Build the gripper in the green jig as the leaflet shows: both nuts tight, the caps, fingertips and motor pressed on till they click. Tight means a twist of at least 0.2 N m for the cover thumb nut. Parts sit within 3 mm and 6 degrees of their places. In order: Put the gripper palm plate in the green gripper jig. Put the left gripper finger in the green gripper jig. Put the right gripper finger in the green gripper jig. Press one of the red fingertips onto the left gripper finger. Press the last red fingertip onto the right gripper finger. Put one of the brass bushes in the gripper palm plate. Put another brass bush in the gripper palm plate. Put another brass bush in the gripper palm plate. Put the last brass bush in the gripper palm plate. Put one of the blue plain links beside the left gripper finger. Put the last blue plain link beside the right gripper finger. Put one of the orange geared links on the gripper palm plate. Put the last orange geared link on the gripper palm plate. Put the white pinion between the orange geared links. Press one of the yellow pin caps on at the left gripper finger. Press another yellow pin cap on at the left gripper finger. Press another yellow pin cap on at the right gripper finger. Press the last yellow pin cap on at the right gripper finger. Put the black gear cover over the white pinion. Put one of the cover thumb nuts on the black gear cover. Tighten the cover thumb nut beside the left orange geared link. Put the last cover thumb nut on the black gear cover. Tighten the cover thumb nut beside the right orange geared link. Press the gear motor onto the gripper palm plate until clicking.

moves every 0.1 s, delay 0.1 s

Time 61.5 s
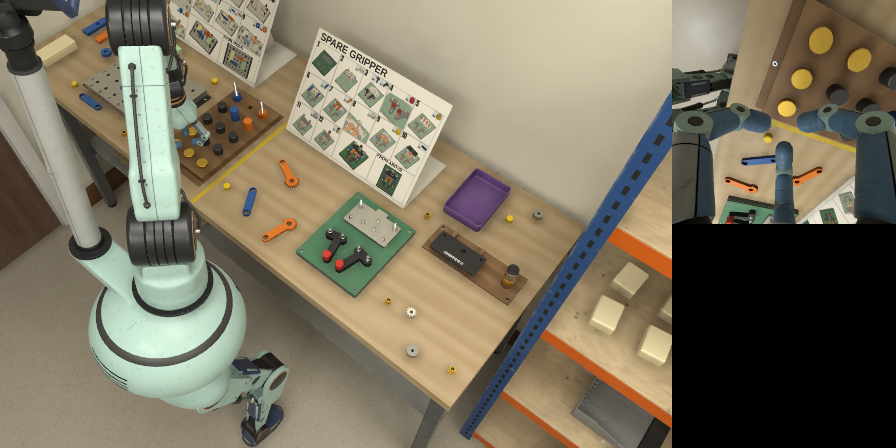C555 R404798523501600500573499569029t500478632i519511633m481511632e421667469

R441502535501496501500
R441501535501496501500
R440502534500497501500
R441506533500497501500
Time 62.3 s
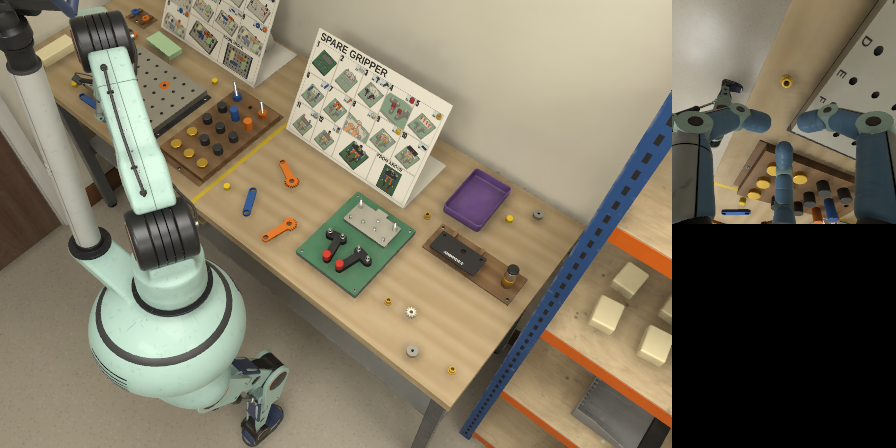C555 R357808549501600500566500575029t500478632i519511633m481511632e394691488

R497533502
R501519500
hold
R500501500500500500500
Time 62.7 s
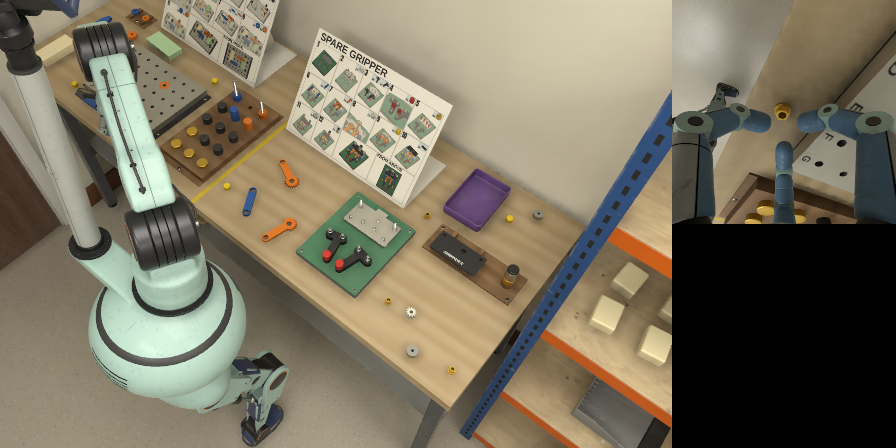C555 R355820550500600500564500576029t500478632i519511633m481511632e390702493

hold
hold
R497511499i500499500
R495520499t500503499i497498498m503498498
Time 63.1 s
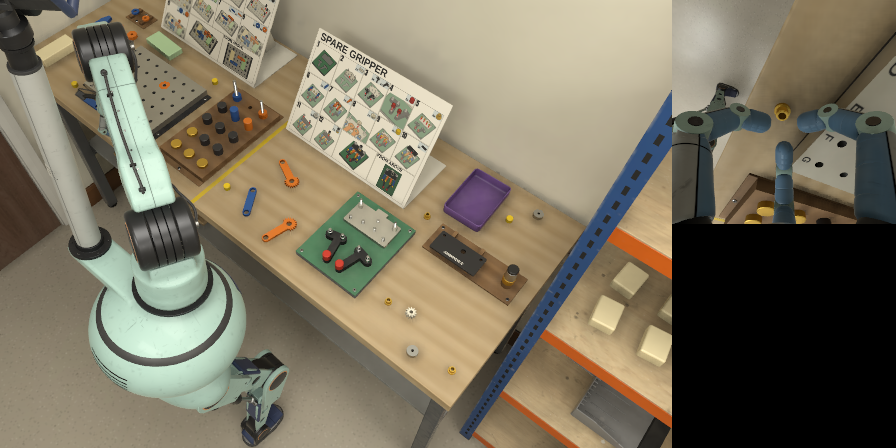C555 R355820551500600500564500576029t500478632i519511633m481511632e390702493

R496515500t500502500i498499500m502499500
R499505500t500503499i496498498m504498498
Rt500505498i493496496m507496497
Rt500501500i499499500m501499500
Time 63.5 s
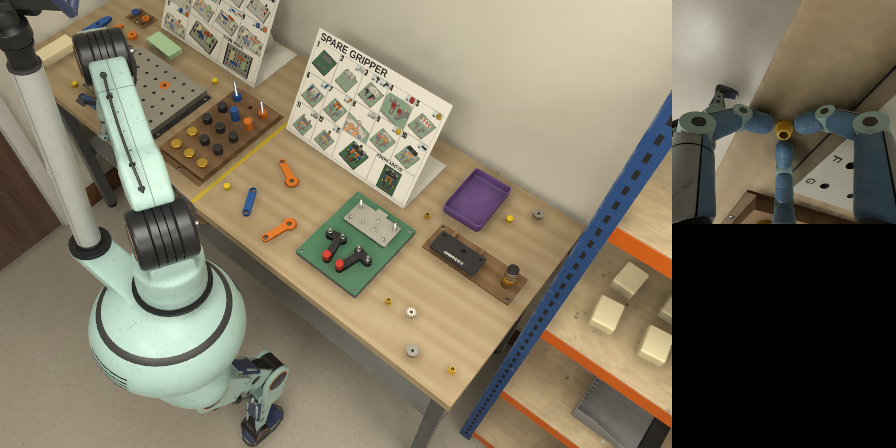C555 R354826550500600500564500576022t500481632i516510631m484510631e388706494

Rt500503501i498499502m502499502
Rt500502502i499499503m501499503
R500499500t500503501i497498501
Rt500504500i496498500m504498500
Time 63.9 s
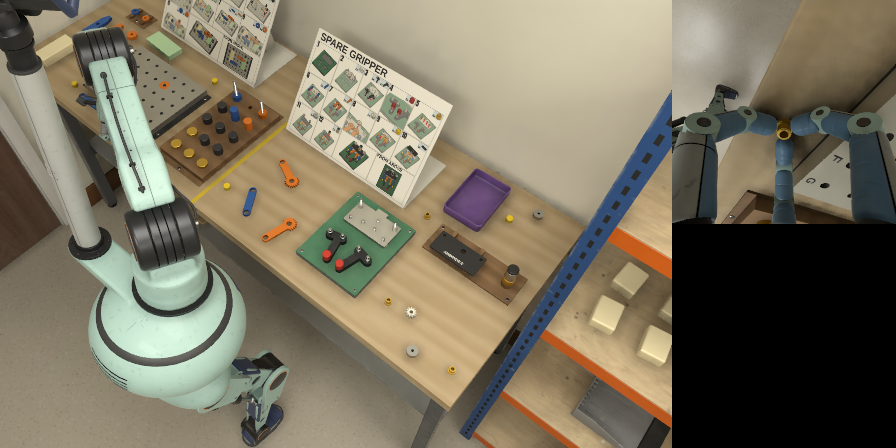C555 R354826550500600500564500576015t500484632i513508633m486508633e388706494

Rt500504500i496498500m504497500
Rt500504500m504498500
Rt500501499i497498498m503498498
Rt500503497i495497495m506496495
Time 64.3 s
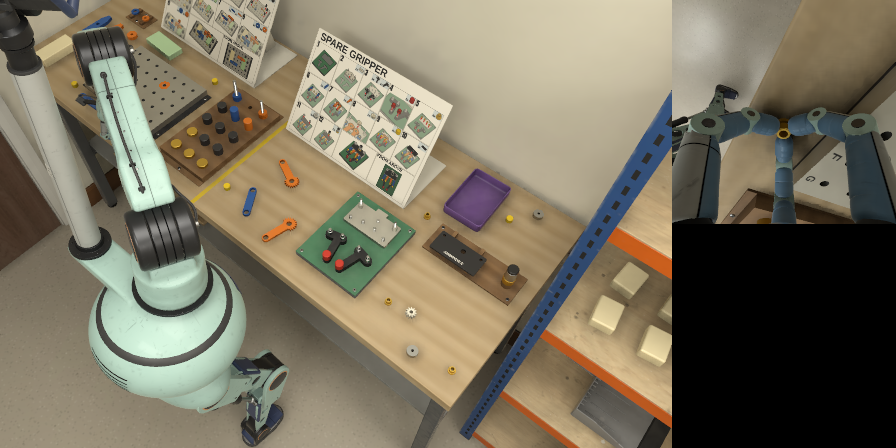C555 R354825550500600500564500576011t500486634i511507634m488507634e388706494

R500499500t500505495i492495493m508495492
R500487500t500505496i493496494m508496493
R500472500m508496494
R503456498
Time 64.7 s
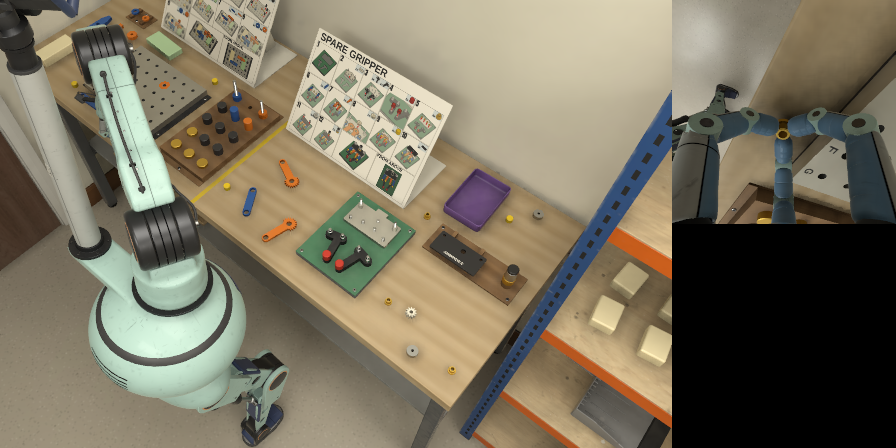C555 R354821550500600500564500576012t500486633i511507633m488507633e389704493

R509445496i493496495
R527452487500499500500
R546469479
R558484474499499500500
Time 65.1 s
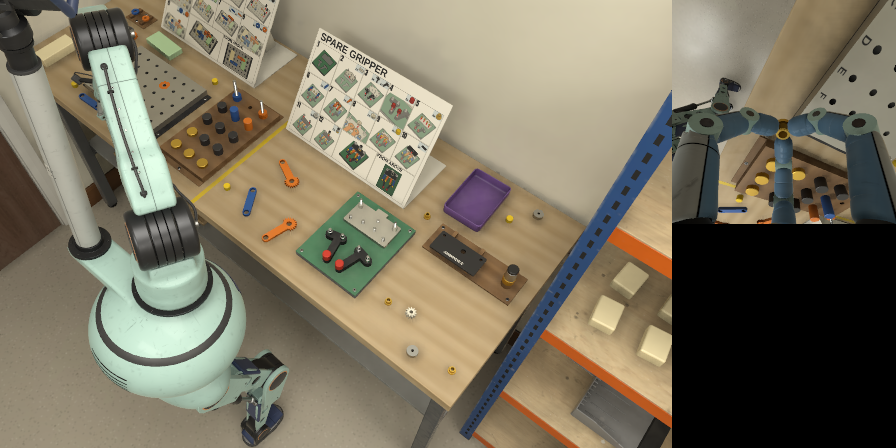C555 R362801546500600501564499577012t500486633i511507633m488507633e395689486

R562495471
R563499470
R562500471
R562500471499499499500
